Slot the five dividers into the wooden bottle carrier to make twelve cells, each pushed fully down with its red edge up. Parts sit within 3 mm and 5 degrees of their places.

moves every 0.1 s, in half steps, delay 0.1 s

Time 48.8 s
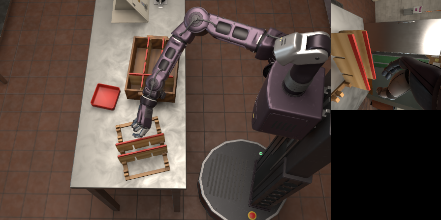C565 R459795371432569476528495404028t512519604i520560605m506560605r491534555l482533550e519731445

hold
hold
hold
hold
R504516499t500504500i500495500m500495500
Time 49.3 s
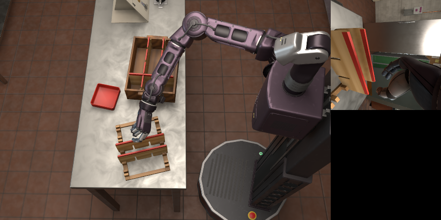C565 R458796366432569476529495404028t512519604i520560605m506560605r491534555l482533550e517732442

R504536499
R504554499t500504500i500495500m500495500
R504560499t500504500i500495500m500495500
R503560497t500504500i500495500m500495500
R503552497i500494500m500495500
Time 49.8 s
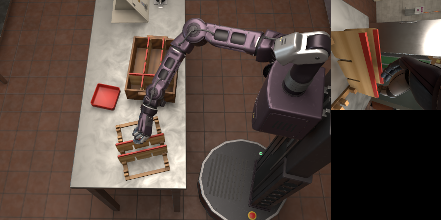C565 R459806367432569476529495404016t513524604i520553606m506553605r491534555l482533550e518740441

R501536498t500504500i500494500m500495500
R503526497t500504500i500494500m500495500
R501514498t500504500i500494500m500495500
R501508498t500504500i500494500m500495500
Rt500504500m500496500
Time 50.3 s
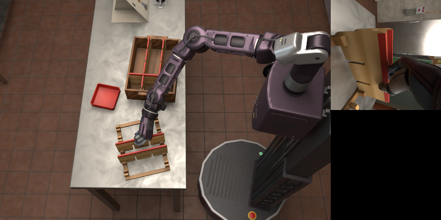C565 R459814367432569476529495404003t513529604i520545606m506545605r491534555l482533550e519748440

Rt501514495i498492496m499494496r500500499l500500499
Rt504528486i496486493m498488492r500500497l500500498
Rt506538475i494482489m498484488
Rt506537476m498486490l501500498
Rt506538476i495479489m497484490r500500498l501500498
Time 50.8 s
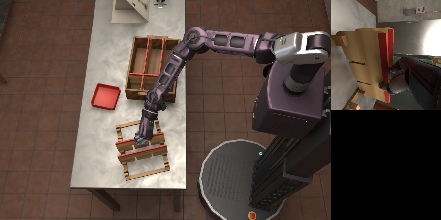C565 R459814366432569476529495404000t512531604i519542606m506542604r491534553l482533548e519748440

Rt506536477m498482489r500500498
R501488498t506536478r500500498l500500498
R501470498
R502442499t506537477r500500498l500500498
R504414501
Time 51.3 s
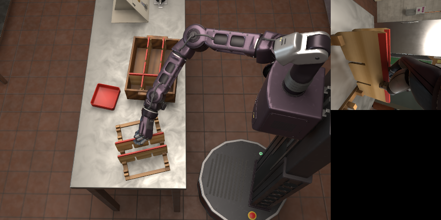C565 R459812366432569476529495404000t512532604i520543606m505543605r492534551l482533546e519747440

R511394503
R519386507i494479488r500501498l500501499
R528398526499500498500
R537422554499502498500
R537450583499504498500
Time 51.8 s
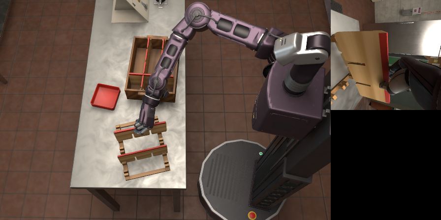C565 R463787370432569476528494404000t512532604i520543606m505543605r492535548l482534544e519725446

R529476602500508500500
R517492611500510500500
R510500615500512500500
R506502614499512498500
R503502613500514500500
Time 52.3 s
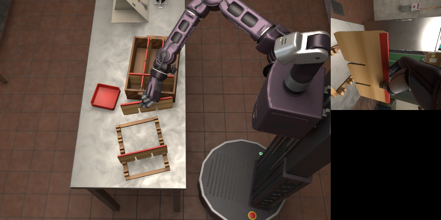C565 R468783396430569481521494402000t512532604i520543606m505543605r492535548l482534543e532719463

R501502614500514500500
R501502614500514500500
R502502615500514500500
R504502615500516500500
R506502614500514500500
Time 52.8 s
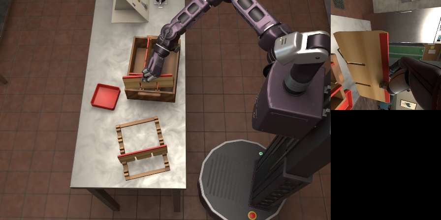C565 R468783424428569488510493401000t512532604i520542606m505543605r492535548l482534543e547721475

R508504614499514498500
R509506611499514498500e536510519
R509508605500512500500e531508515
R510510591
R508512568502504499500
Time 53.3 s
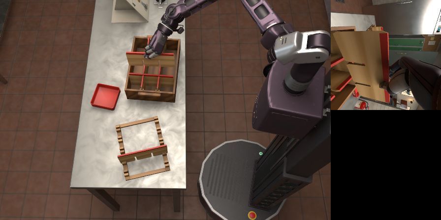C565 R469785449428569495500492400000t512532604i520542606m505543605r492535548l482534543e557724481

R505510542
hold
hold
hold
R501502496499502502500
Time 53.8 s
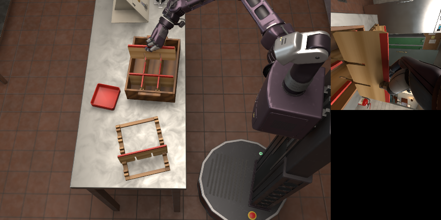C565 R470787459428569496498493400000t512532604i520542606m505543605r492535548l482534543e559726482

R500508494497502503500
R502518493496502501500
R501522496
R501528496
R501532498
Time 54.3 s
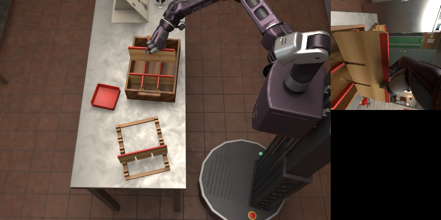C565 R470790458428569496497491400000t512532604i520542606m505543605r492535548l482534543e558728482

R501536496
R501538498
R501538498
R501534498
R501528498
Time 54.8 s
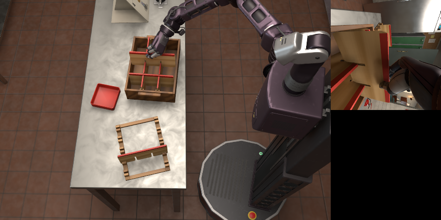C565 R470799458428569496497491400000t512532604i520542606m505543605r492535548l482534543e556734481

R503524497
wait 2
R501498498
hold
Rt508537477i493478488r500501499l500501499
R501504498
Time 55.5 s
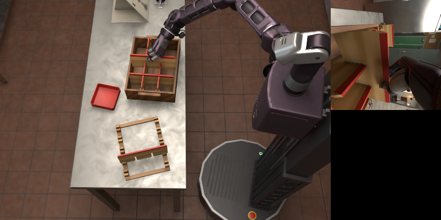C565 R470803458428569496497491400000t512532604i520542606m505543605r492535548l482534543e556737480

R501516496
R499528496501500502500
R499536498
R501536498
R503534497
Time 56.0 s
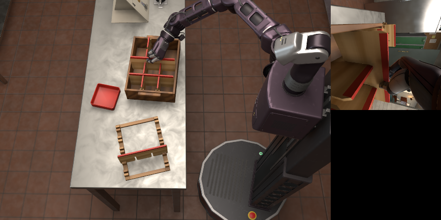C565 R470807458427568496497491400000t512532604i520542606m505543605r492536547l482535543e554741479

R501528498
R501522498
R501514498
hold
hold
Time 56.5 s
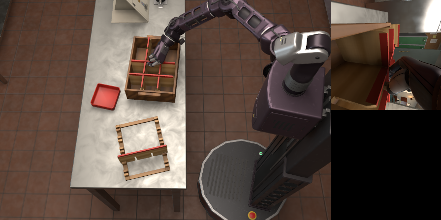C565 R470815458427568496497491400000t512532604i520542606m505543605r492536547l482535543e553746477

hold
Rt504521491i496488495m499491495
R501500498t501500500i500499500m500499500
Rt500498500i500502500m501502500
R499494498t501497500i502506501m501504500
R501472498t501492500i500513500m500511500r500500501l500500501
R500444492t501485500i500518499m500516500r500497503l501497503
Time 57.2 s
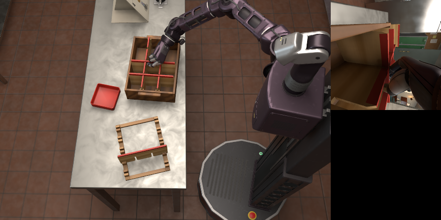C565 R470815458427568496497491400004t512528604i520545606m505545605r492536547l482535543e553746477

R500414477t500491500i499513499m500512500r500498505l500499504
R498400455500498500500t500497500i500506499r500499503l501498503
R495410427500494500500r500500502l500500504e504432507
R493432403500490500500i500499500r500500502
R491458387500488500500
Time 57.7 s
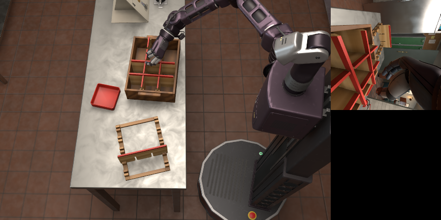C565 R469797451427568495498491400029t513518604i520560605m505560605r492534551l482533547e556733481

R490474376500488500500r500500502l500500502
R489484375502488501500r500500502
R491490372502488501500
R491492374501488502500r500500501
R491496374501488502500r500500501
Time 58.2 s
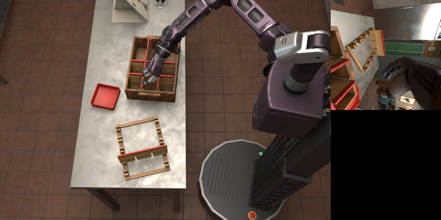C565 R467790423427568489507492401028t513519604i520560605m505560605r492533554l482533550e546727475

R492498376501486502500
R491502374501486502500
R491504374501488502500
R491508374502488501500
R490510376502488501500
